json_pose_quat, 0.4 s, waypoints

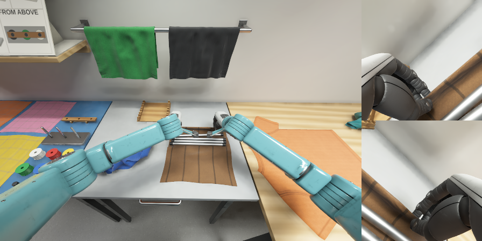R 624 -169 795, 23 0 -97, 97 -1 23, 0, tips 16 43 122, 21 55 124, 4 54 124. L 626 18 796, 23 0 -97, -97 1 -23, 0, tips 15 -43 122, 21 -56 124, 4 -55 124. Base. Head 0 45. Camera 181 0 1289, 71 0 -71, 0 -100 0
{"right": {"position": [0.624, -0.169, 0.795], "rotation": [0.083, 0.705, 0.700, 0.081], "gripper": 0.000, "thumb": [0.016, 0.043, 0.122], "index": [0.021, 0.055, 0.124], "middle": [0.004, 0.054, 0.124]}, "left": {"position": [0.626, 0.018, 0.796], "rotation": [0.082, -0.700, 0.705, -0.080], "gripper": 0.000, "thumb": [0.015, -0.043, 0.122], "index": [0.021, -0.056, 0.124], "middle": [0.004, -0.055, 0.124]}, "base": [0.000, 0.000, 0.000], "head": [0.001, 0.785]}

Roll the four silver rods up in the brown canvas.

{"right": {"position": [0.606, -0.169, 0.796], "rotation": [0.123, 0.699, 0.694, 0.121], "thumb": [0.017, 0.051, 0.119], "index": [0.021, 0.047, 0.121], "middle": [0.004, 0.053, 0.123]}, "left": {"position": [0.608, 0.018, 0.797], "rotation": [0.123, -0.694, 0.699, -0.120], "thumb": [0.016, -0.050, 0.120], "index": [0.020, -0.048, 0.121], "middle": [0.004, -0.054, 0.123]}, "head": [0.003, 0.784]}
